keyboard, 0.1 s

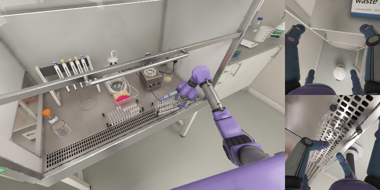R 254 673 589, -27 96 6, 19 11 -98, 39, tips 0 -28 177, 146 0 157, 0 31 179, -146 0 157. L -886 238 243, -52 80 30, 20 -23 95, 195, tips 0 110 179, 110 0 179, 0 -110 179, -110 0 179. Camera 731, 0 72 70, 100 0 0

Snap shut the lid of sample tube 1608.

R> r3 z9 thumb 0 -1 1
